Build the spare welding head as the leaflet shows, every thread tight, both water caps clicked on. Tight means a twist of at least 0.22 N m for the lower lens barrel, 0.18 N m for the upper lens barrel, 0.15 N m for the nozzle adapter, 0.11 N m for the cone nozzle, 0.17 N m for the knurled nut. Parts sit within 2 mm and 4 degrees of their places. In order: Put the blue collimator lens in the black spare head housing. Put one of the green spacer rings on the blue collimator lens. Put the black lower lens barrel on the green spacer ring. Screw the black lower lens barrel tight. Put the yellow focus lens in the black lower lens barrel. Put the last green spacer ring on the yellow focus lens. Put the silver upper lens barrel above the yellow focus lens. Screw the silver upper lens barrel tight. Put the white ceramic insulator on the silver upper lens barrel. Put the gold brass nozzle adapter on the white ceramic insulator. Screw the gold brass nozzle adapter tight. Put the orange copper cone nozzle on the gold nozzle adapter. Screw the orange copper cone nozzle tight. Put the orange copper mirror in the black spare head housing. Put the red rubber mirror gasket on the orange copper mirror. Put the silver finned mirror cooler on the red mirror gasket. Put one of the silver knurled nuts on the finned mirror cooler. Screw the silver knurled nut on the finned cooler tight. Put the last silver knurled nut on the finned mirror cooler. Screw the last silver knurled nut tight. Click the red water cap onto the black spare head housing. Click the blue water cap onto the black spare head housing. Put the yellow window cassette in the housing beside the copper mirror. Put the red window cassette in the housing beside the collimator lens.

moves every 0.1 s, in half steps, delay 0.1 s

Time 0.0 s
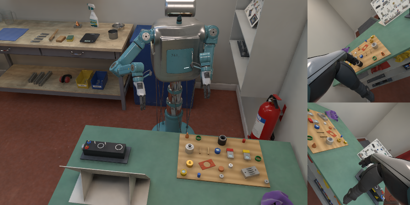C540 R472762561500600500512500401096t515488623i521606624m504606625e427746636 L574761586500600500488500599096t515512623i521394624m504394625e590769651

hold
B501500498
B505501491
B510501482
B515501473
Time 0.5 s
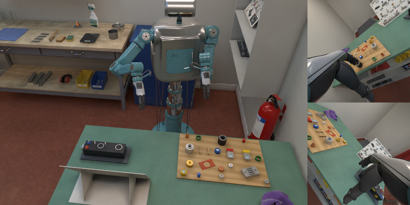C540 R470762562500600500511500401096t515488623i521606624m504606625e427746636 L572761584500600500489500599096t515512623i521394624m504394625e590769650

B520502464
B525502456
B529502449
B532502442
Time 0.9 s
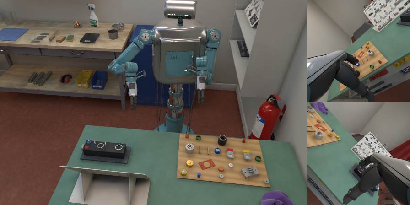C540 R457762561500600500499500400096t515488623i521606624m504606625e423746640 L562761571500600500501500600096t515512623i521394624m504394625e587769636

B535502436
B539502431
B541502427
B543502423
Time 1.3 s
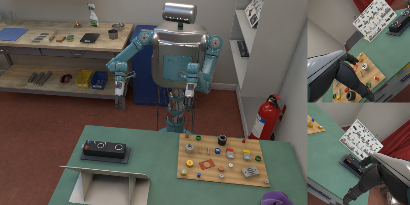C540 R436762563500600500479500402096t515488623i521606624m504606625e418746647 L540761552500600500521500598096t515512623i521394624m504394625e579769612

B544502421
B545502419
B545502419
B544502420
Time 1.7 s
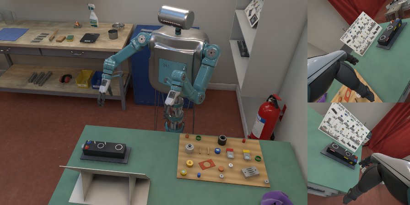C540 R411762571500600500456500410096t515488623i521606624m504606625e414746657 L509761536500600500544500590096t515512623i521394624m504394625e561769584

B543502422
B542502424
B541502428
B538502433
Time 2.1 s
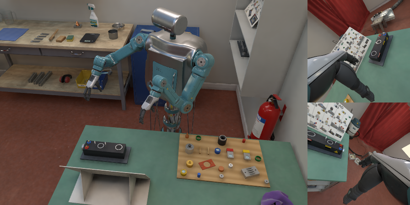C540 R389762585500600500436500423096t515488623i521606624m504606625e412746668 L476761528500600500564500577096t515512623i521394624m504394625e538769562

B534502438
B531502444
B527502451
B523502459
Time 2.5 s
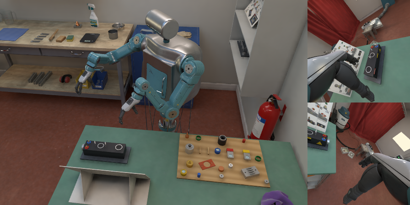C540 R375762599500600500423500436096t515488623i521606624m504606625e413746677 L450761527500600500577500564096t515512623i521394624m504394625e516769549

B518502467
B513501476
B508501485
B504500493
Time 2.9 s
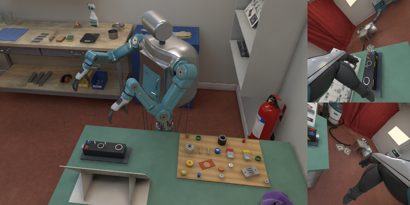C540 R368762607500600500417500444096t515488623i521606624m504606625e414746681 L437761528500600500583500556096t515512623i521394624m504394625e503769543

hold
hold
hold
hold
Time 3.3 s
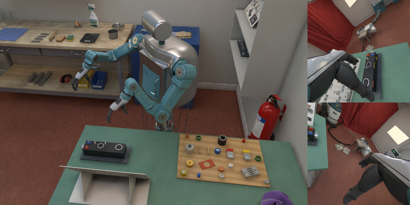C540 R368762608500600500417500444096t515488623i521606624m504606625e414746682 L436761528500600500583500556096t515512623i521394624m504394625e501769543

hold
hold
Li501500500
Li502500500m501500500
Lm502500500
Li502500500
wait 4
L522506484500508500500t500496501i500508501m500505500e525506468
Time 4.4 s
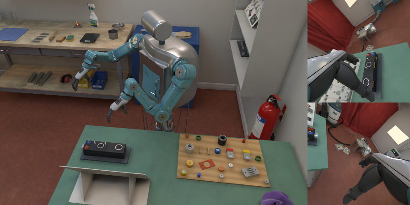C540 R368762608500600500417500444096t515488623i521606624m504606625e414746682 L436761528500600500583500556096t515512623i524395624m506394625e501769543

L546514467500516500500t500490501i500513501m500511500e556512435
L569522450500522500500t500489501i500514501m500512500e589512412
L581526441500526500500t500487500i500511500m500512500e608508420
L587526441500528500500t500488500i500511500m500512500e615506443
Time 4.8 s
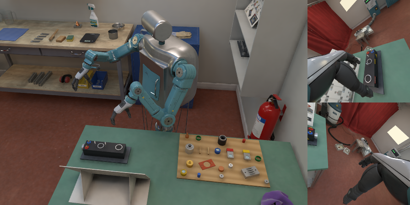C540 R368762608500600500417500444096t515488623i521606624m504606625e414746682 L444764522500600499588500547084t515503624i524407626m506403625e512771531

L587526441501528498500t500488500i500511500m500512500e614504467
L588526439501528498500t500487500i500511500m500512500e612498480
L588526439500530500500t500489500i500505500m500511500e611492488
L591528444500530500500t500497500i500505500m500505500e608488495
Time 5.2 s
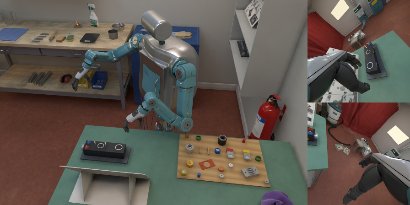C540 R368762608500600500417500444096t515488623i521606624m504606625e414746682 L463769509500600500596500528056t515489624i524420626m506418625e537771522

L595528450501530498500t500497500m500504500e600482505
L597526457501530498500t500499500e594480512
L599526463500530500500t500490499i499505499m500505499e586478519
L601526472500530500500t499500500i500500499m500501500e580478524
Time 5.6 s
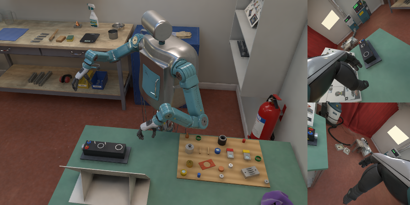C540 R368762608500600500417500444096t515488623i521606624m504606625e414746682 L483775498500600500600500505044t515484624i524425626m506424625e559768523

L603526479498532499500t499500500i500499500m500499500e572476528
L605524485500532497500t500503500e564476532
L606524494501532498500
L607524502501532498500
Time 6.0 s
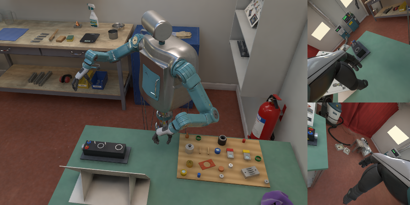C540 R368762608500600500417500444096t515488623i521606624m504606625e414746682 L505780493499600500598501482042t515482624i524425625m506425625e574763529

L608524511500530497500e563464536
L606522517500530497500e565456538
L605520521500530497500e566446536
L606520524501530498500e560444537
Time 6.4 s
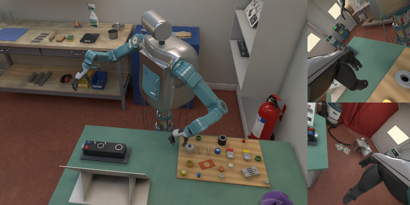C540 R368762608500600500417500444096t515488623i521606624m504606625e414746682 L528785495499600500592500461042t515482624i524425625m506424625e587756538

L606520524501530498500e546454536
L606520524500528500500
L604520525500528500500
L604520525500530497500
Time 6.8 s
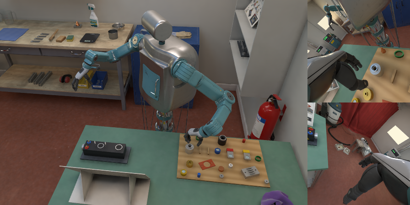C540 R368762608500600500417500444096t515488623i521606624m504606625e414746682 L551789500499600500581501442042t515482624i524425625m506424625e598746546

L604520525500530497500
L606520524501528498500
L604524523501526498500
L598532523500528497500
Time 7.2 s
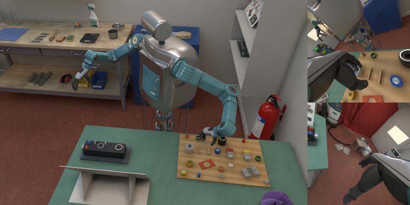C540 R368762608500600500417500444096t515488623i521606624m504606625e414746682 L573793505499600500568501426042t515482624i524425625m506424625e602739552

L588538520500530497500
L557538514500526497500
L528534506500520497500
L509520502
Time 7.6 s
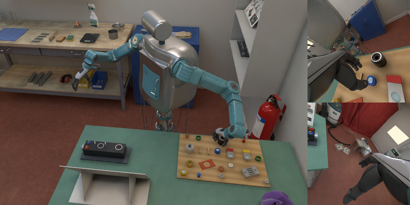C540 R368762608500600500417500444096t515488623i521606624m504606625e414746682 L591800509499600500552501414042t515482624i524425625m506424625e604735553

L500506500500504500500
hold
hold
hold
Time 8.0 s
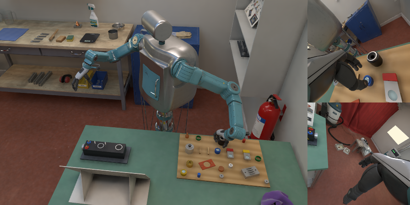C540 R368762608500600500417500444096t515488623i521606624m504606625e414746682 L592803509500600500547500412042t515482624i524425625m506424625e604736552

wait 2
L492520494
L486538489
L486550489
L491550493
